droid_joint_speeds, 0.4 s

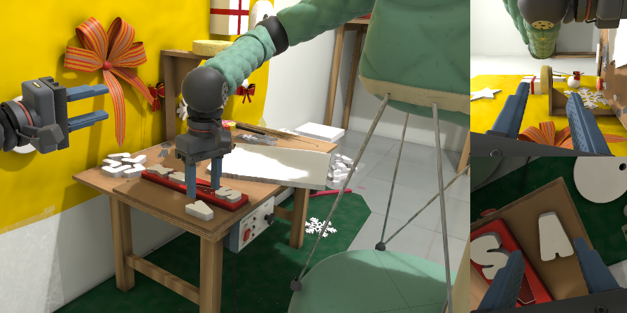R joints 65 2 -106 109 61 -83 -58, 407 247 471, -1 0 -100, 17 99 0, 53. L joints 66 84 -105 108 4 70 125, 514 407 661, -3 -100 7, 25 -8 -97, 41. Torso joints 444. Camera -75 787 827, 56 -75 -36, -79 -61 5

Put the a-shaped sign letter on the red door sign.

[0.00, -0.02, -0.03, -0.02, -0.03, 0.01, -0.05, 0.52, 0.00, 0.00, 0.00, 0.00, 0.00, 0.00, 0.00, 0.63, 0.000]
